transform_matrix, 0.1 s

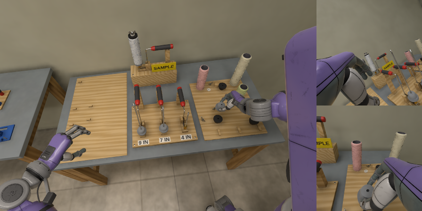R 454 -274 167, 36 30 -88, 65 -76 0, 20, tips 15 21 124, 15 68 126, 6 45 65, -10 42 58. L 550 334 311, 27 -53 -81, -58 58 -57, 51, tips 15 -14 124, 24 -80 125, 6 -79 125, -10 -40 66. Base. Camera 212 189 861, 49 -24 -84, -51 -86 -6
right matrix: 0.670 0.649 0.360 0.454 0.574 -0.761 0.302 -0.274 0.470 0.004 -0.882 0.167; gripper: 0.020; thumb: 0.015 0.021 0.124; index: 0.015 0.068 0.126; middle: 0.006 0.045 0.065; ring: -0.010 0.042 0.058
left matrix: -0.771 -0.577 0.271 0.550 -0.620 0.582 -0.526 0.334 0.146 -0.573 -0.806 0.311; gripper: 0.051; thumb: 0.015 -0.014 0.124; index: 0.024 -0.080 0.125; middle: 0.006 -0.079 0.125; ring: -0.010 -0.040 0.066
base: 0.000 0.000 0.000

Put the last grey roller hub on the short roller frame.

right matrix: 0.604 0.727 0.328 0.475 0.639 -0.687 0.347 -0.222 0.477 0.000 -0.879 0.202; gripper: 0.005; thumb: 0.016 0.031 0.123; index: 0.016 0.059 0.124; middle: 0.006 0.045 0.063; ring: -0.010 0.042 0.057
left matrix: -0.771 -0.576 0.272 0.550 -0.620 0.582 -0.526 0.334 0.145 -0.574 -0.806 0.312
